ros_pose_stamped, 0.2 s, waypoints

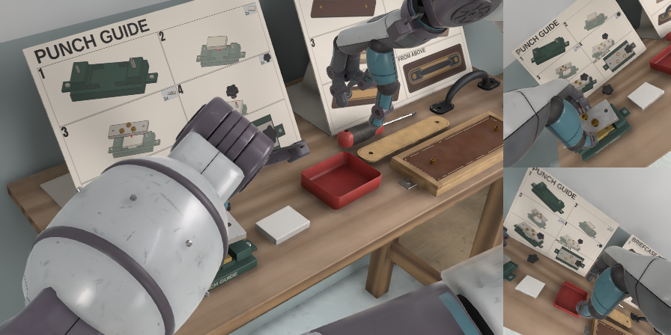R 636 -94 937, 0 0 -100, 100 2 0, 32, tips 22 22 153, 22 93 155, 9 54 93. L 631 199 830, 1 0 -100, -100 7 -1, 48, tips 21 -25 153, 34 -93 155, 8 -93 154. Camera 36 544 1442, 65 -48 -59, -58 -81 2
right_pose: {position: {x: 0.6361, y: -0.0935, z: 0.9370}, orientation: {x: 0.699, y: 0.715, z: -0.001, w: 0.001}}
right_gripper: {position: 0.0317}
right_thumb: {thumb_x: 0.0216, thumb_y: 0.0217, thumb_z: 0.1535}
right_index: {index_x: 0.0220, index_y: 0.0933, index_z: 0.1547}
right_middle: {middle_x: 0.0086, middle_y: 0.0543, middle_z: 0.0931}
left_pose: {position: {x: 0.6308, y: 0.1990, z: 0.8298}, orientation: {x: -0.681, y: 0.732, z: -0.004, w: 0.002}}
left_gripper: {position: 0.0479}
left_thumb: {thumb_x: 0.0214, thumb_y: -0.0248, thumb_z: 0.1534}
left_index: {index_x: 0.0335, index_y: -0.0929, index_z: 0.1549}
left_middle: {middle_x: 0.0084, middle_y: -0.0933, middle_z: 0.1544}

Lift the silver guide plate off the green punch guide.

right_pose: {position: {x: 0.6357, y: -0.0930, z: 0.9371}, orientation: {x: 0.699, y: 0.715, z: -0.001, w: 0.001}}
right_gripper: {position: 0.0313}
right_thumb: {thumb_x: 0.0217, thumb_y: 0.0214, thumb_z: 0.1535}
right_index: {index_x: 0.0219, index_y: 0.0935, index_z: 0.1547}
right_middle: {middle_x: 0.0085, middle_y: 0.0551, middle_z: 0.0928}
left_pose: {position: {x: 0.6370, y: 0.2125, z: 0.8297}, orientation: {x: -0.617, y: 0.787, z: -0.018, w: 0.001}}
left_gripper: {position: 0.0332}
left_thumb: {thumb_x: 0.0236, thumb_y: -0.0544, thumb_z: 0.1459}
left_index: {index_x: 0.0319, index_y: -0.0764, index_z: 0.1518}
left_middle: {middle_x: 0.0080, middle_y: -0.0791, middle_z: 0.1505}
